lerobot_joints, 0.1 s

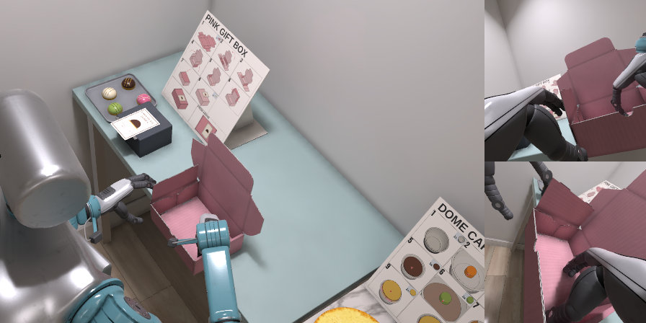R joints 39 25 -49 105 32 -69 19, 481 -62 17, -3 4 -100, 81 58 0, 75, tips 15 2 124, 21 91 126, 4 93 125. L joints -6 24 -34 125 -45 -37 80, 440 100 68, 63 -36 -69, -77 -17 -61, 75, tips 15 -2 124, 21 -92 125, 4 -92 125. Torso joints 291. Base. Camera -206 -610 1319, 55 38 -74, 66 -74 11
{"right_j1.pos": 39.1, "right_j2.pos": 25.5, "right_j3.pos": -49.1, "right_j4.pos": 105.1, "right_j5.pos": 32.2, "right_j6.pos": -68.8, "right_j7.pos": 18.8, "right_grip.pos": 78, "right_thumb_x.pos": 14.9, "right_thumb_y.pos": 1.6, "right_thumb_z.pos": 124.4, "right_index_x.pos": 20.9, "right_index_y.pos": 91.4, "right_index_z.pos": 125.7, "right_middle_x.pos": 4.1, "right_middle_y.pos": 92.5, "right_middle_z.pos": 124.9, "left_j1.pos": -5.7, "left_j2.pos": 23.6, "left_j3.pos": -34.0, "left_j4.pos": 125.3, "left_j5.pos": -45.4, "left_j6.pos": -36.6, "left_j7.pos": 80.0, "left_grip.pos": 78, "left_thumb_x.pos": 15.5, "left_thumb_y.pos": -1.9, "left_thumb_z.pos": 124.3, "left_index_x.pos": 21.0, "left_index_y.pos": -91.8, "left_index_z.pos": 125.4, "left_middle_x.pos": 4.1, "left_middle_y.pos": -91.5, "left_middle_z.pos": 125.3, "t1.pos": 291.2, "forward.pos": 0.0, "left.pos": 0.0, "turn_left.pos": 0.0}

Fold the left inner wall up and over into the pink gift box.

{"right_j1.pos": 39.6, "right_j2.pos": 24.8, "right_j3.pos": -49.6, "right_j4.pos": 102.7, "right_j5.pos": 33.6, "right_j6.pos": -69.6, "right_j7.pos": 18.0, "right_grip.pos": 83, "right_thumb_x.pos": 15.0, "right_thumb_y.pos": 1.7, "right_thumb_z.pos": 124.4, "right_index_x.pos": 20.9, "right_index_y.pos": 91.6, "right_index_z.pos": 125.6, "right_middle_x.pos": 4.1, "right_middle_y.pos": 100.7, "right_middle_z.pos": 126.8, "left_j1.pos": -2.9, "left_j2.pos": 20.0, "left_j3.pos": -33.5, "left_j4.pos": 121.9, "left_j5.pos": -48.4, "left_j6.pos": -34.3, "left_j7.pos": 80.8, "left_grip.pos": 78, "left_thumb_x.pos": 15.3, "left_thumb_y.pos": -1.8, "left_thumb_z.pos": 124.3, "left_index_x.pos": 21.3, "left_index_y.pos": -91.9, "left_index_z.pos": 125.4, "left_middle_x.pos": 4.1, "left_middle_y.pos": -91.2, "left_middle_z.pos": 125.2, "t1.pos": 290.6, "forward.pos": -0.1, "left.pos": -0.1, "turn_left.pos": 0.0}
